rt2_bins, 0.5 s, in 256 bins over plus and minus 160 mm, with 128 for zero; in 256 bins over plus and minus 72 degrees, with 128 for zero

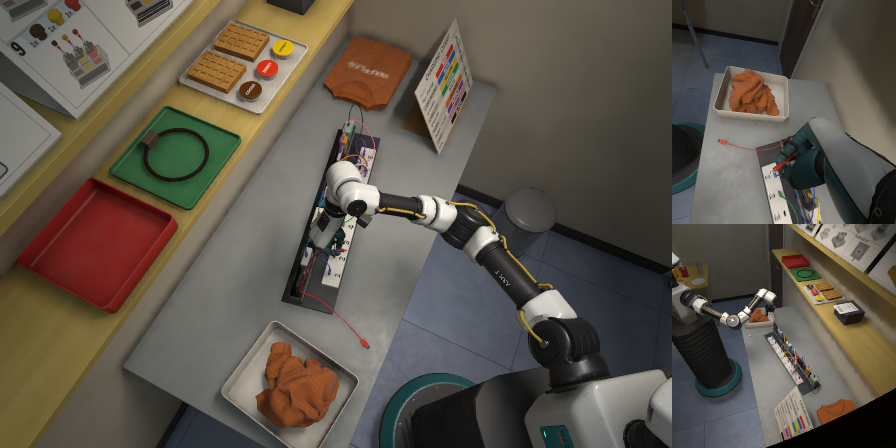R 390 -526 330, -33 13 -93, 89 38 -26, 0, tips 5 40 122, 17 50 124, 7 45 63, -10 43 56, -22 42 51. Base. Camera 492 -98 1352, -10 -44 -89, -98 18 2

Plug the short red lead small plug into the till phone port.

0 184 114 87 87 109 100 255 128 128 128 128 128 128 128 128 128 128 128 128 128 128 128 128 128 128
